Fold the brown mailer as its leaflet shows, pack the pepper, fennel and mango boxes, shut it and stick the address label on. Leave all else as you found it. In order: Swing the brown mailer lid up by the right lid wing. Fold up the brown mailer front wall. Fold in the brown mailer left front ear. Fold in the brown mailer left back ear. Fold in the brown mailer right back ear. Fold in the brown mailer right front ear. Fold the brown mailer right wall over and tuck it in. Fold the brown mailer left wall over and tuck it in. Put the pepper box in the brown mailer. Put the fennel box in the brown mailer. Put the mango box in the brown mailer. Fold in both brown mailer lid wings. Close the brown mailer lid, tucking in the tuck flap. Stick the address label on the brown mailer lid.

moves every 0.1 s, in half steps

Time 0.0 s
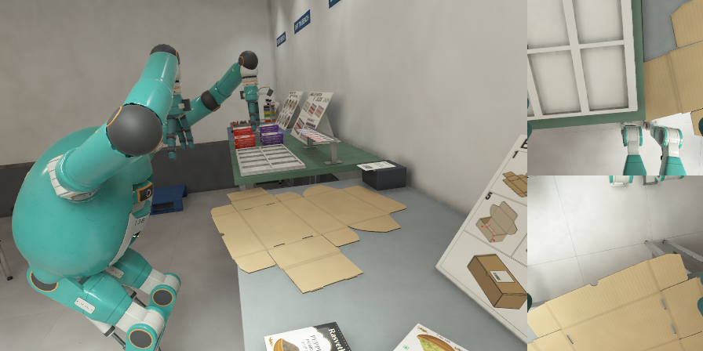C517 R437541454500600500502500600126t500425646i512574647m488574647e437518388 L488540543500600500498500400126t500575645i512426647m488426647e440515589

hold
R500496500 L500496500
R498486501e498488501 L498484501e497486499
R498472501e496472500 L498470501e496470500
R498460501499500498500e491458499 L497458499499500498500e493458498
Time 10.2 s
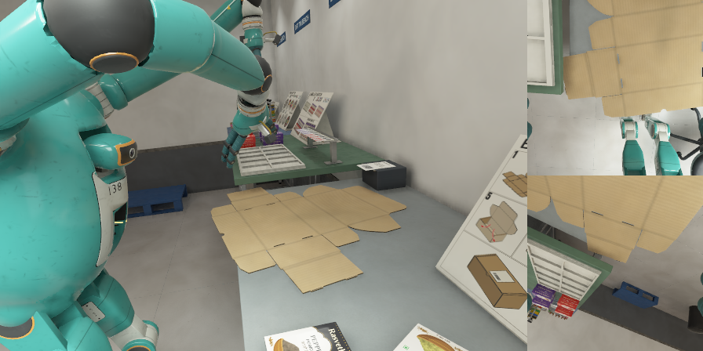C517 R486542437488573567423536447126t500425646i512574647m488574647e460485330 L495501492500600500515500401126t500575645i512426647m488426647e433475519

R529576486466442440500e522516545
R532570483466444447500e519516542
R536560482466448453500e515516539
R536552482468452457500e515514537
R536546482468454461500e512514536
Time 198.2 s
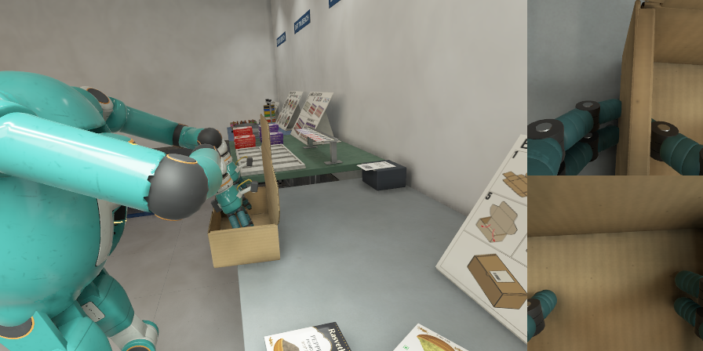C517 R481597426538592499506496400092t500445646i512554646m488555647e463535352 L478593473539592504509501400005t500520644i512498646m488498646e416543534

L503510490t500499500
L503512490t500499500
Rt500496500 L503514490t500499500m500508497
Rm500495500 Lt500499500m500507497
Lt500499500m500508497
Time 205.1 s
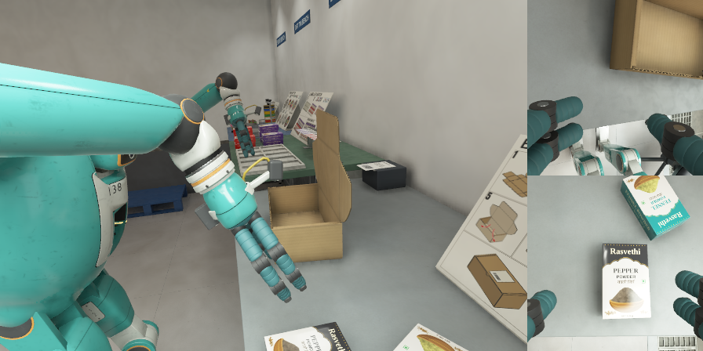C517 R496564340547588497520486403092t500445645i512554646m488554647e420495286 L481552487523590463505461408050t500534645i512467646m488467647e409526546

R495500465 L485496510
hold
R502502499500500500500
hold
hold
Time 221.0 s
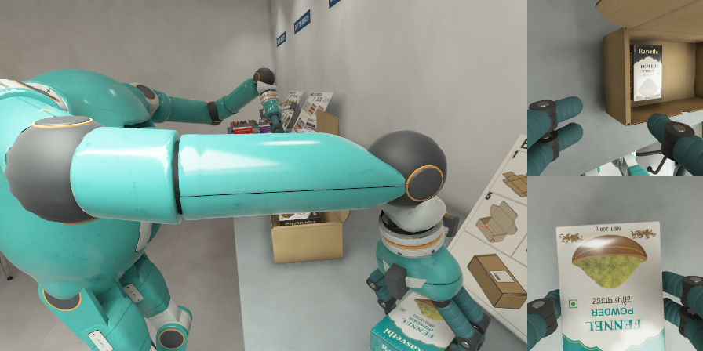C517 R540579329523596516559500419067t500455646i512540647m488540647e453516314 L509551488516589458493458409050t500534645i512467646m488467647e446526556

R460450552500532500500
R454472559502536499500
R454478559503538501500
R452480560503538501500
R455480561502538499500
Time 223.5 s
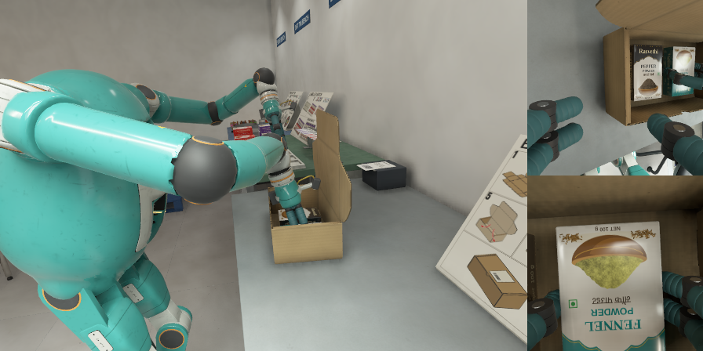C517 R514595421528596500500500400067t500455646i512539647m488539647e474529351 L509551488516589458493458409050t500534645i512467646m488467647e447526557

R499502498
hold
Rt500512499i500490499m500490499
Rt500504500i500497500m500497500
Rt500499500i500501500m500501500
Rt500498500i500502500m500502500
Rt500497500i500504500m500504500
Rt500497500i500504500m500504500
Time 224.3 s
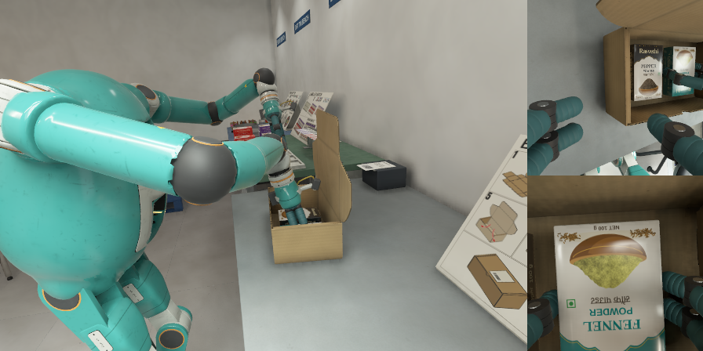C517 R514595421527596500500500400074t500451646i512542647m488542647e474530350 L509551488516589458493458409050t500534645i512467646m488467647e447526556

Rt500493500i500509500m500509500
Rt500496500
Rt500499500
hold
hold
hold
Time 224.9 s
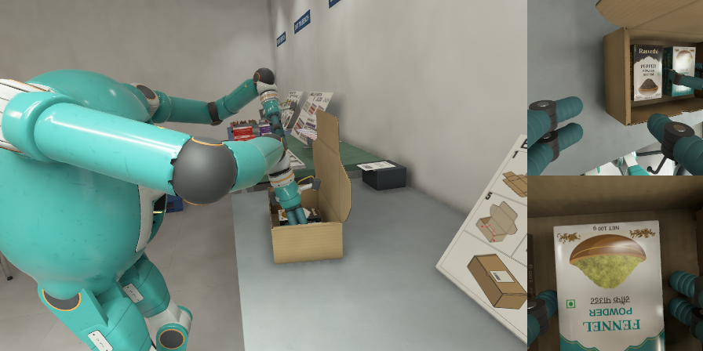C517 R514595421527596500500500400085t500448646i512550647m488550647e474530350 L509551488516589458493458409050t500534645i512467646m488467647e447526556

R500474500t500498500i500503500m500503500
R498442501
R492408501i500503500
R481392497
R470404469t500499500
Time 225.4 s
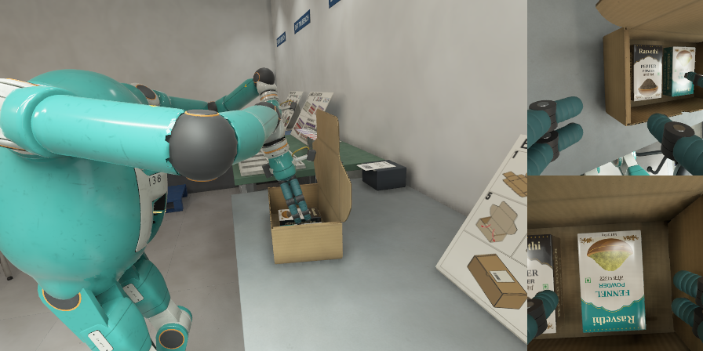C517 R511574420528596500500500400089t500446646i512553647m488553647e475520348 L509551488516589458493458409050t500534645i512467646m488467647e447526557

R463434433
R469466400
R478488380
R484502373
R489502373
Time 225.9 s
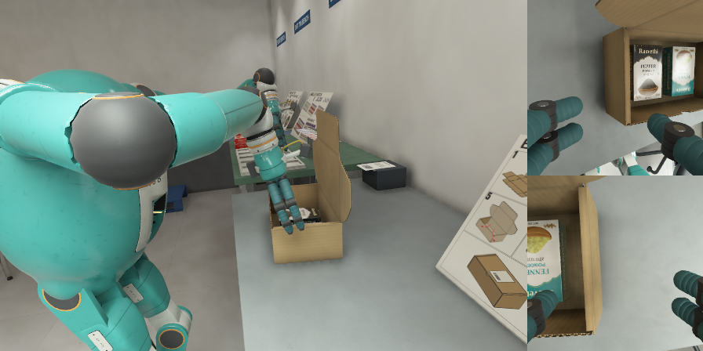C517 R505568390528596500500500400090t500446646i512553647m488553647e462513323 L509551488516589458493458409050t500534645i512467646m488467647e447526557

R495506373498498501500
R501508373500496500500e412466425
R503510370500494500500
R505510371500494500500
R505512371498494501500
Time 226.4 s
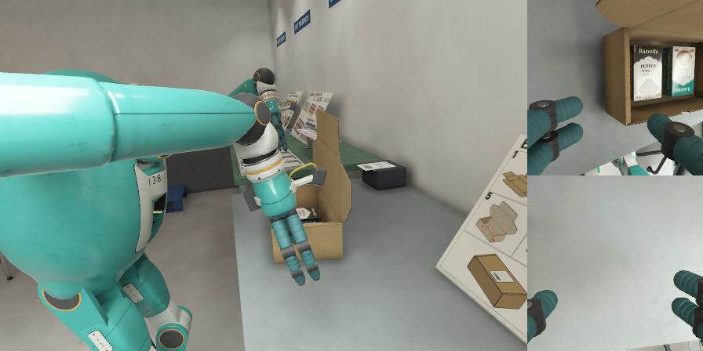C517 R506571355528596502505500400090t500446646i512553647m488553647e439505303 L509551488516589458493458409050t500534645i512467646m488467647e446526557

R505510371498494501500
R504510374500494500500
R503510372500494500500
R505510371499494498500
R506510373497494499500
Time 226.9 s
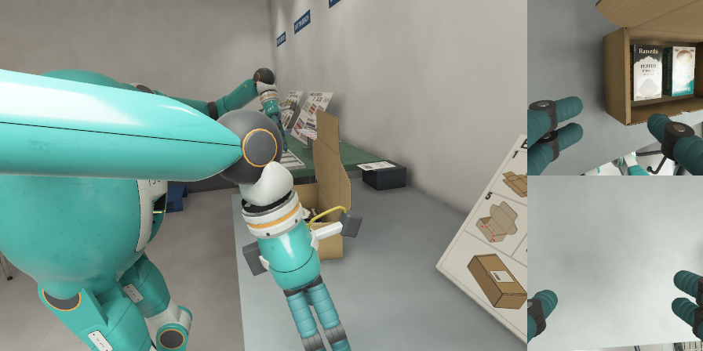C517 R508574320528596503510500401090t500446646i512553647m488553647e423498297 L509551488516589458493458409050t500534645i512467646m488467647e447526557

R504510374498494501500
R503510372500494500500
R505510371500494500500
R504510378498494501500
R502510400497494499500e516516502
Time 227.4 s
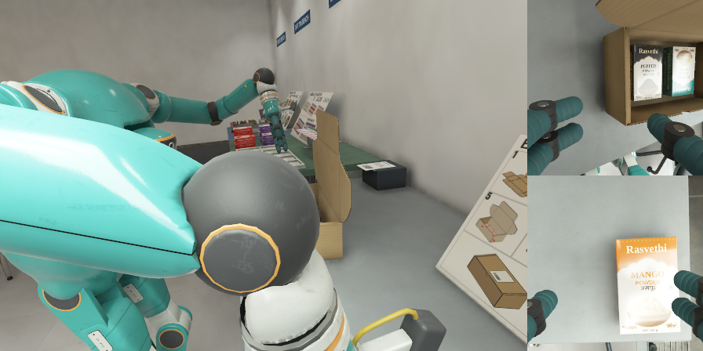C517 R509577286527596505516501401090t500446646i512553647m488553647e422501296 L509551488516589458493458409050t500534645i512467646m488467647e447526557

R502506428497496499500
R502500463
R500502489
hold
hold
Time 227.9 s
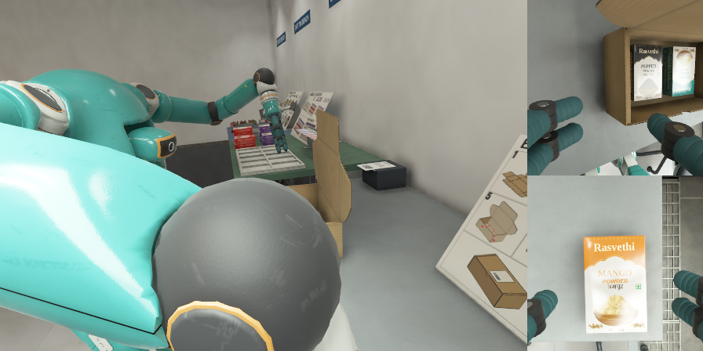C517 R510577279527596505517500401090t500446646i512553647m488553647e424503297 L509551488516589458493458409050t500534645i512467646m488467647e446526556

R502518499
R503538501500502500500
R503554503500504500500
R505558502
R503554501
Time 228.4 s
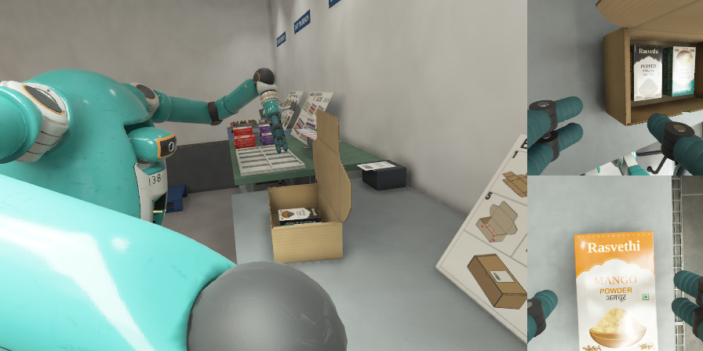C517 R511589280527596504515500401090t500446646i512553647m488553647e426508297 L509551488516589458493458409050t500534645i512467646m488467647e446526556

R500546500
R500534500
R500524500
R500514500
hold
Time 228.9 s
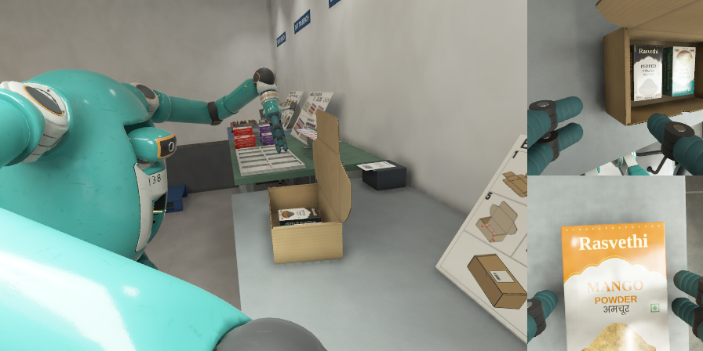C517 R511596280527596504515500401090t500446646i512553647m488553647e428513298 L509551488516589458493458409050t500534645i512467646m488467647e446526556

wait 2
Rt500509500i500492500m500492500
Rt500513500i500488500m500488500
Ri500488500m500488500
Ri500488500m500488500
Rt500493500i500499500m500499500
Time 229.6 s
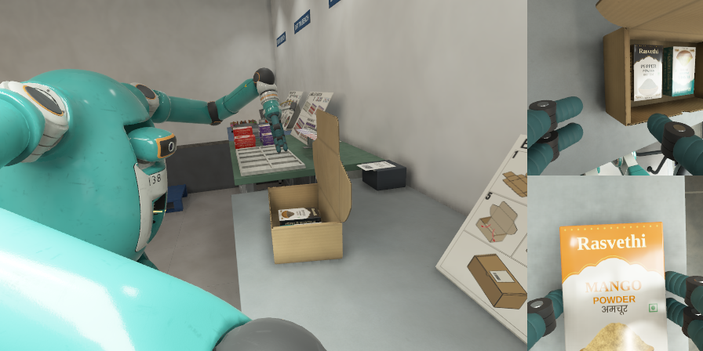C517 R511596280528596504515500401070t500455646i512542647m488542647e428513298 L509551488516589458493458409050t500534645i512467646m488467647e446526556

Rt500499500i500497500m500497500
Rt500508499i500494499m500494499
Rt500514499i500489499m500489499
hold
Rt500516498i500485498m500485498
hold
Rt500517498
hold
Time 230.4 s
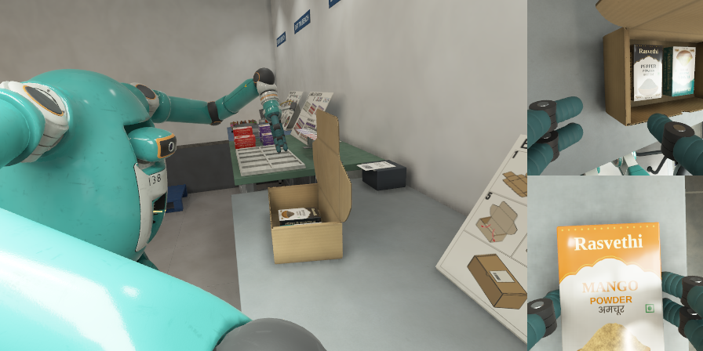C517 R511596280527596504515500401067t500455645i512539646m488539646e428513298 L509551488516589458493458409050t500534645i512467646m488467647e446526556

R500484500
R500458500
R500438522500502500500
R497434559
R498444593500504500500
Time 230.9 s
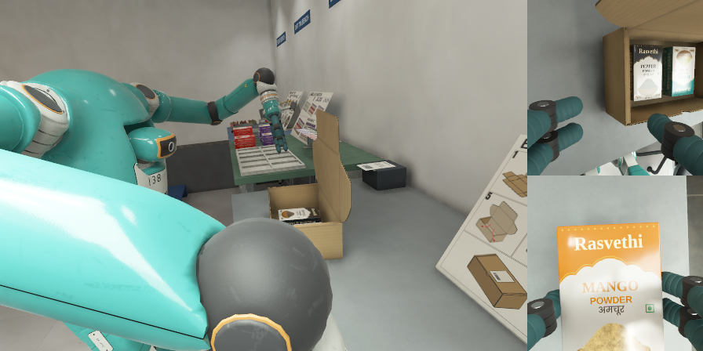C517 R510583288528596503514499401067t500455645i512539646m488539646e424505297 L509551488516589458493458409050t500534645i512467646m488467647e446526556

R497462613500506500500
R499474623503506501500
R498478626503504501500
R498478626502504499500
R499478627502506499500e524498508
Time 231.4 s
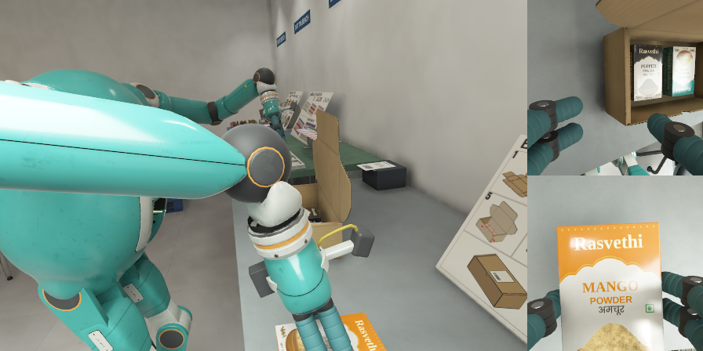C517 R509576322528596502509499400067t500455645i512539646m488539646e423500297 L509551488516589458493458409050t500534645i512467646m488467647e446526556

R498480626501506502500e537504511
R498480626501504502500
R497478624503506501500
R497478624503506501500
R498478626502504499500
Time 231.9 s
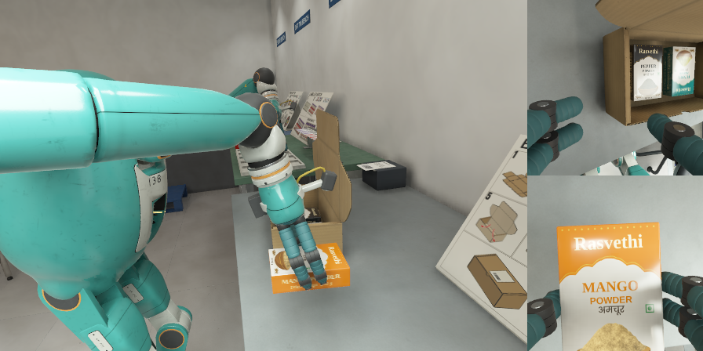C517 R508570356528596501504500400067t500455645i512539646m488539646e437503302 L509551488516589458493459409050t500534645i512467646m488467647e447526557

R498478626500504500500
R499478627500506500500e585518557
R500480627e585514568
R504486625501504502500e585516578
R507494626
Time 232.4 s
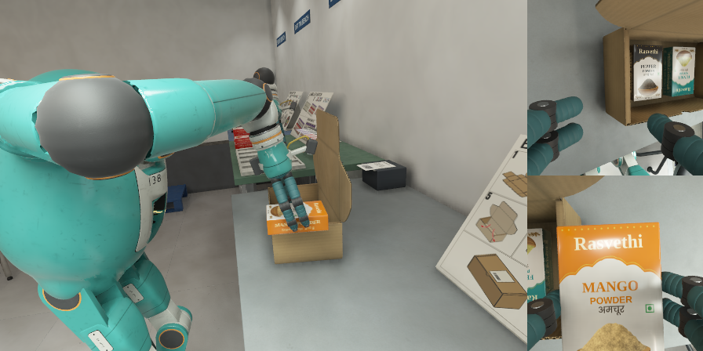C517 R508565390527596500500500400067t500455645i512539646m488539646e459509319 L509551488516589458493459409050t500534645i512467646m488467647e447526556

R511500627
R514498628
R513498626
R511500627
R517520609
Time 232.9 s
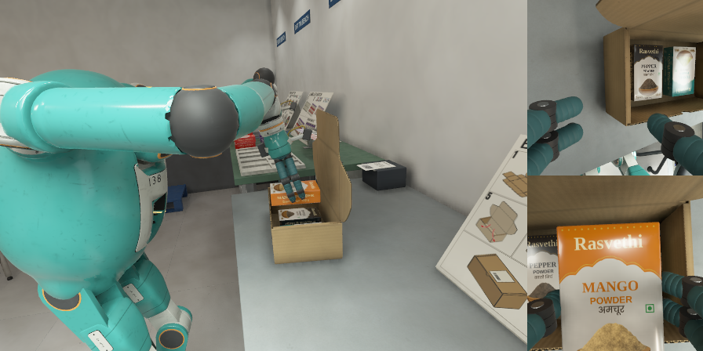C517 R511565425527596499500500400067t500455645i512539646m488539646e477513349 L509551488516589458493459409050t500534645i512467646m488467647e447526556

R528554581501500497500
R528582549
R516592519
R507578502502498499500
R503548497
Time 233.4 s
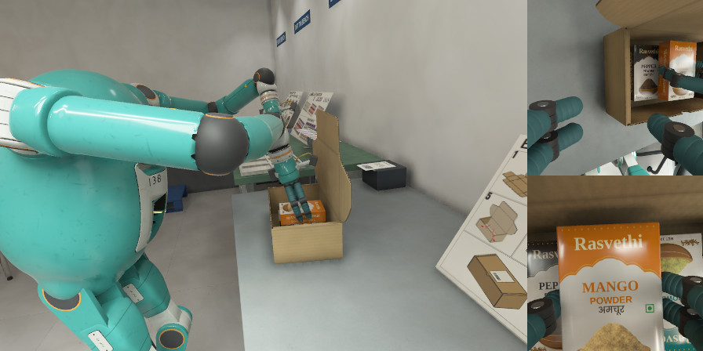C517 R515585434527596500500500400067t500455645i512539646m488539646e478523362 L509551488516589458493458409050t500534645i512467646m488467647e447526556

R499524498
hold
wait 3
Rt500508500i500493500m500493500
Rt500501500i500500501m500500501
Rt500498500i500502500m500502500
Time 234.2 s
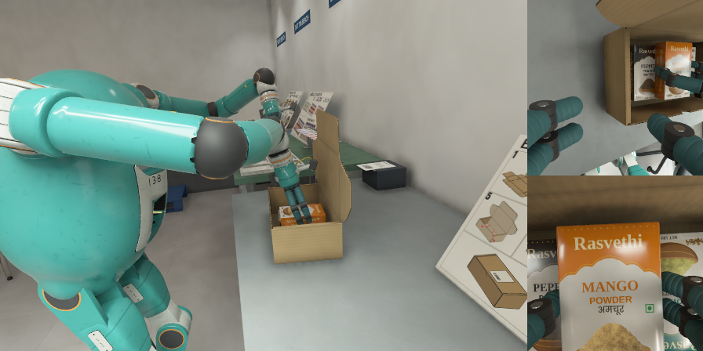C517 R515587434528596500500500400070t500454645i512540647m488540647e478524362 L509551488516589458493458409050t500534645i512467646m488467647e447526556

Rt500497500i500503500m500503500
Rt500497500i500503499m500503499
Rt500493500i500509500m500509500
R502500499
Rt500498500
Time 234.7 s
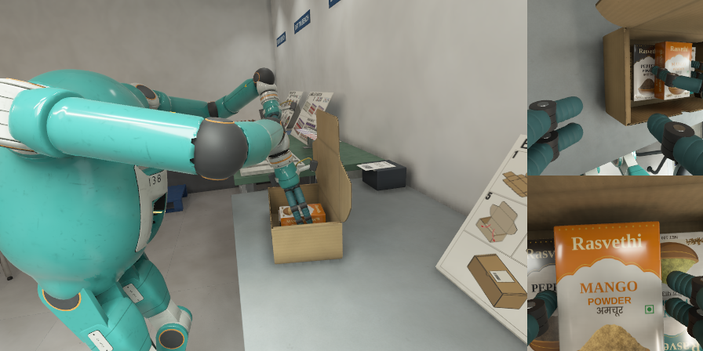C517 R515587434528596500500500400085t500446645i512549647m488549647e478525362 L509551488516589458493458409050t500534645i512467646m488467647e447526556

R500500500t500501500
hold
hold
Rt500501500
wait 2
R500474500t500503500i500499500m500499500 L503492497498496505500t500509500i500491500m500491500
R499444498t500510500i500493500m500493500 L503482492493492509500t500514500i500486500m500486500
R495414483504500500500t500503500i500498500m500498500 L506472487491488514500
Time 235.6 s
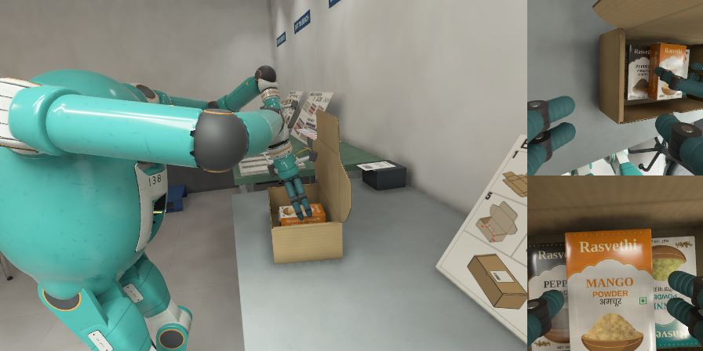C517 R515579433528596501500501400077t500454645i512547647m488547647e478521361 L510549487513588455498455411068t500543646i512458647m488458647e448526556

R485400463512498502500t500510500i500492500m500492500 L509466484488486518500
R478402438519494503500t500499500i500498500m500498500 L510460483487484520500
R472414419524494506500t500497500i500501500m500501500 L510462483485482521500
R478418412530500512500 L510462483487482520500
R489424416535508518500 L509462484487482520500
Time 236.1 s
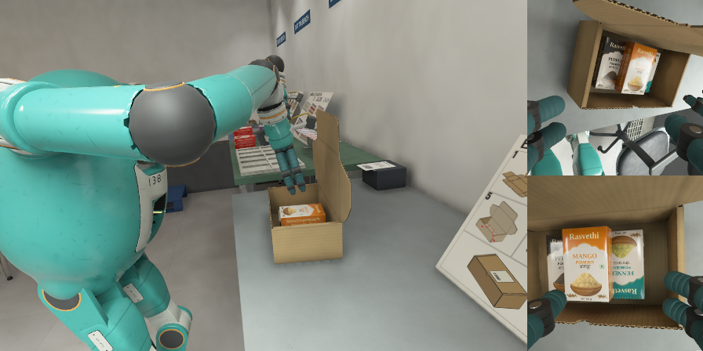C517 R510554415522595522501523403076t500453646i512546647m488546647e471511336 L512538482505584445522446419077t500548645i512454646m488454647e454523551

R502432428537516524500t500499500 L510462483487482520500
R510438438537520528500 L513464484485484521500
R512442444537522528500 L518464486484484519500
R513444445537522528500 L523468489484484519500
R516444447535522529500 L529470491484484519500
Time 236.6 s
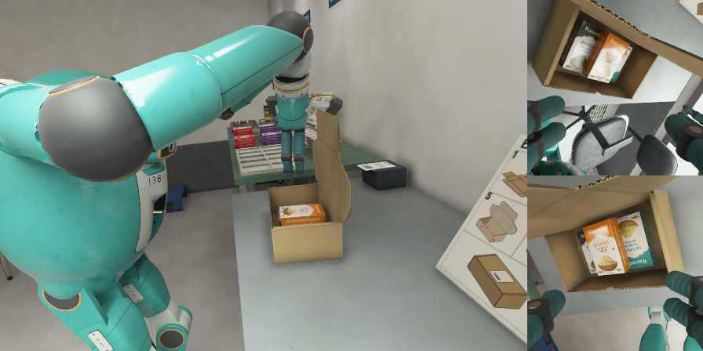C517 R512537399505586552473551418078t500452646i512547647m488546647e459510319 L517528478499575434545441433077t500548645i512453646m488453647e459521547

R521446451535522529500 L534474493484482519500
R534452465535524529500 L542478497483482517500
R549458477533526530500 L544478498481484518500
R563462490531526529500 L546478497481484518500
R569464501531526529500 L544478498483484517500
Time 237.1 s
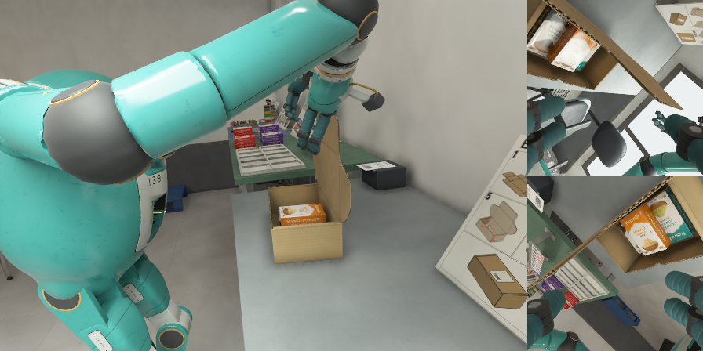C517 R524524392498566575440560446078t500452646i512547647m488547647e459511320 L529522477499562422565441452077t500548645i512453646m488453647e464519540

R557472503524522523500 L535484497486486514500
R542480503517516517500 L525488499490490508500
R522490502509510507500 L513492499495496504500
R507498502503504501500
hold
hold
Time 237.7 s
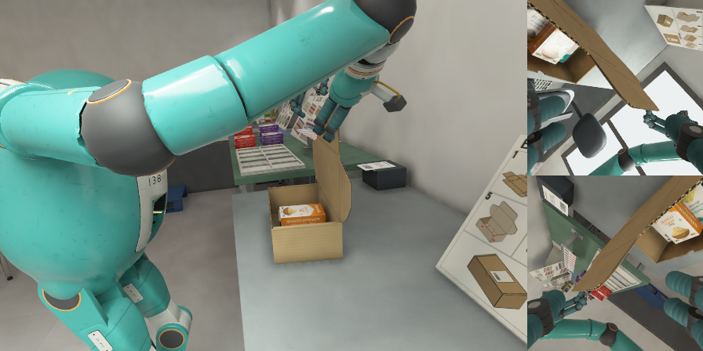C517 R532520393500557582429558460078t500452646i512547647m488547647e464511325 L533519476500557418571442459077t500548645i512453646m488453647e467517537

R499508509 L501508491
R499516520 L500516478
R501524534 L499526466
R502528542 L498532458
R500532545 L500536455
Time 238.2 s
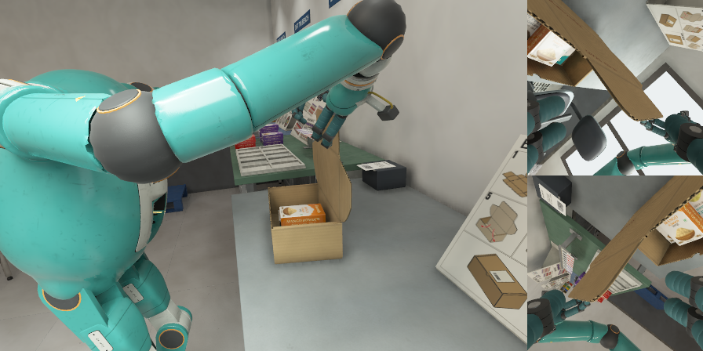C517 R532525400500557582429558459078t500452646i512547647m488547647e465514327 L533525469499558418570442459077t500548645i512453646m488453647e468521535

R500532545 L500534455
R499532548 L499534453
R500532543 L500532455
R499526537 L499526464
R499518526 L499520475
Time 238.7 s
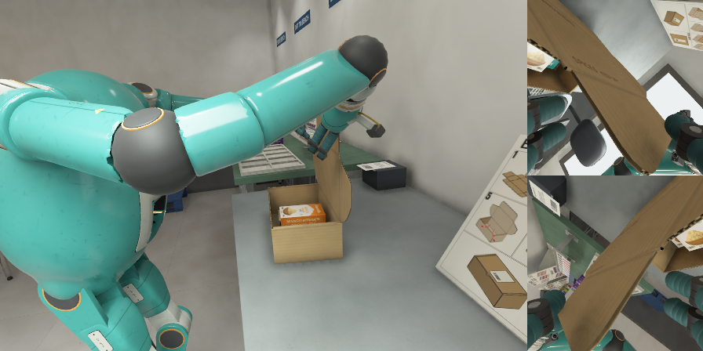C517 R532533412500557582429558459078t500452646i512547647m488547647e467518331 L533533458500558418570442459077t500548645i512453646m488453647e469526531

R501510513 L499512487
hold
R500500500
hold
R500500500499500498500 L500500500499500498500
R500502500499494492500 L500502500499506492500
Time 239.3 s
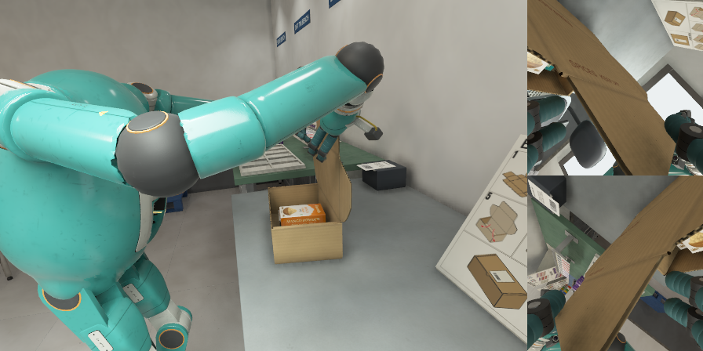C517 R532534414501557582431559459078t500452646i512547647m488547647e467519332 L533535456500557418569441459077t500548645i512453646m488453647e469527531

R500504500500488483500 L499504498500512483500
R501506502500484478500 L501506497499516477500
R500506504499484477500 L501506497499516477500
R500506504499484477500 L501506497499516477500
R501506502499484477500 L499506498499516477500
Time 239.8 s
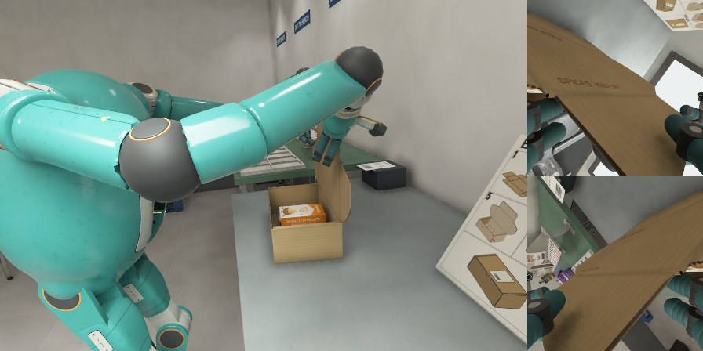C517 R532536414500557582451572450078t500452646i512547647m488547647e468521332 L533536455500557418549428450077t500548645i512453646m488453647e469529530

R501506502499484477500 L499506498499516477500
R499506503499484477500 L499506496499516477500
R489504500499482475500 L488504498501518476500
R480502499499480475500 L479502502501518474500
R478502498499484477500 L478502504499516477500
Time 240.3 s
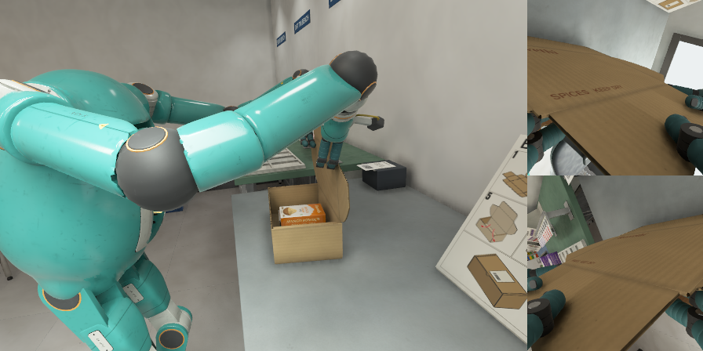C517 R529537414500558582478580444078t500452646i512547647m488547647e467523331 L530538455500558418522420444077t500548645i512453646m488453647e467531531

R480502499500486478500 L481502501498514479500
R484504498499486481500 L483502500499514481500e491516506
R485504500500486483500 L484504502499514481500e491516504
R487506499500486483500 L486506501499514481500
R487506499500488483500 L487506501499514481500
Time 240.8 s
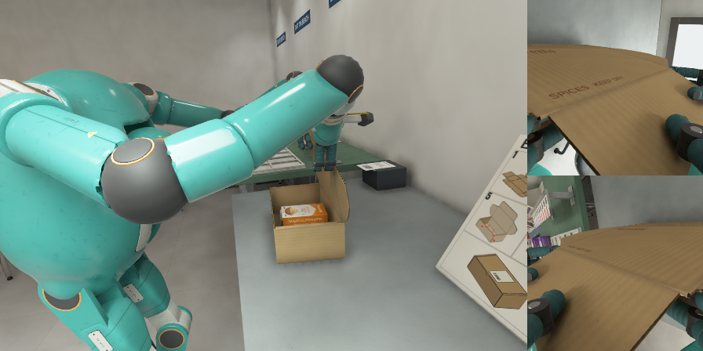C517 R525538414500558582498582442078t500452646i512547647m488547647e464525328 L526539455500558418501418442078t500548645i512453646m488453647e465534533

R487508501500488483500 L487508501500514483500
R488506503499486481500 L487506501499514481500
R486510501499482477500 L485510500499518477500
R484514502500478472500 L484514498498520473500i500501501
R484518504500478472500i500499500 L486518497498520473500
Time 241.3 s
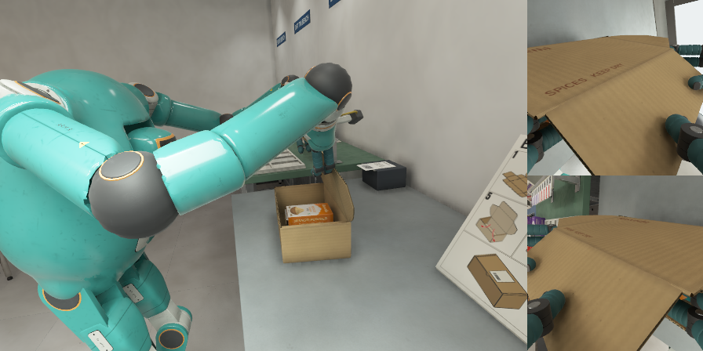C517 R521541414501558582523579444078t500452646i512548647m488547647e461528326 L522541455501557418477420444078t500548645i512452647m488453647e462538535

R487522505501480476500 L488520496499520475500
R491522504500482478500i500499500 L492520497500518478500i500501500
R494520502500486483500i500499500 L495520498500514483500i500501500
R497522503499486486500 L497520499499512486500
R498520505499488487500i500499500 L499518498499510487500
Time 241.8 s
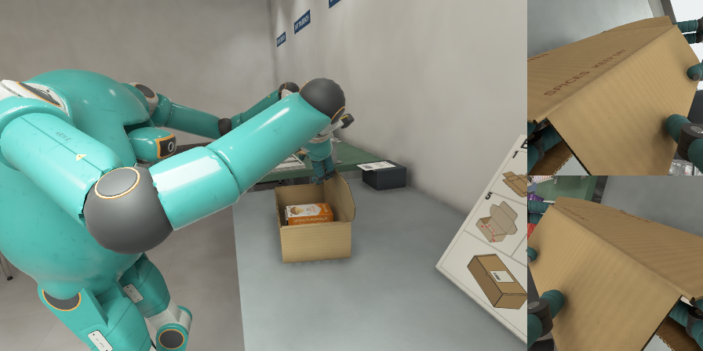C517 R519546415501558582543574448078t500451645i512547647m488547647e459532326 L520546455500557418456426448078t500548645i512454647m488453647e460542535

R499512503 L501510497
R501506502t500501500
R504496500500500504500 L504494500500498504500
R508488499500506511500 L509486501501494513500
R513480499499512520500 L514476503500488522500i500500499
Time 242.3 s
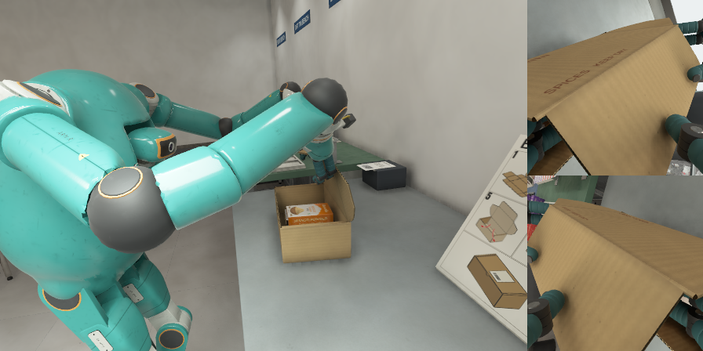C517 R520544415501557582539575447078t500452645i512546647m488547647e460532326 L521545455500557418461425447077t500548645i512454647m488453647e460541535

R516476498499516526500t500501500 L516472502501484525500
R516480498501516523500 L516480502501484523500
R514488499501514519500t500502500 L513488501501486519500i500499500
R513490499500512517500i500501500 L513490499500488517500
R512488497500512517500 L513488501500488517500
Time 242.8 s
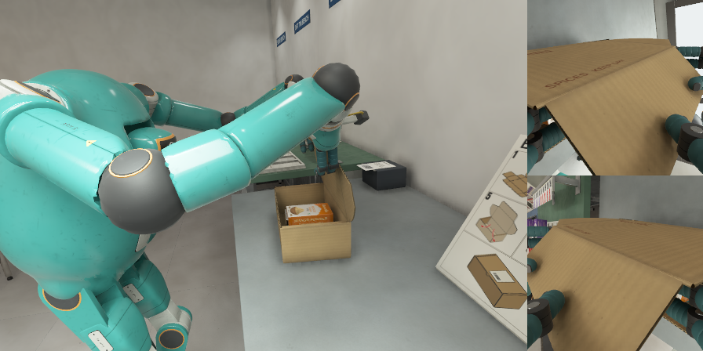C517 R524540414500557582515581444078t500452645i512547647m488547647e463528328 L525540455500557418485419443078t500548645i512453646m488453647e463536534

R510490498500512517500 L511490500500488517500
R511492500500512515500 L511492500500488517500
R513494499500512515500 L513494499500488515500
R513494499500512515500 L513494499501490514500
R506496500500506511500 L506496500502494510500
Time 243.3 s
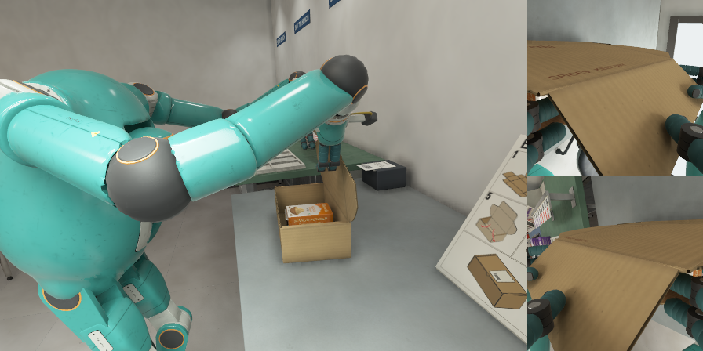C517 R527538414500557582497582443077t500453645i512547647m488547647e465525329 L528538455500558418503418442078t500548645i512453646m488453647e466533532

L502498499
Rt500499500
hold
Ri500496500m500496500 L499500503t500496500i500505500m500504500
R500492489i500488500m500488500 L501492513t500488500i500512500m500512500
R499482477 L501484525i500512500m500512500
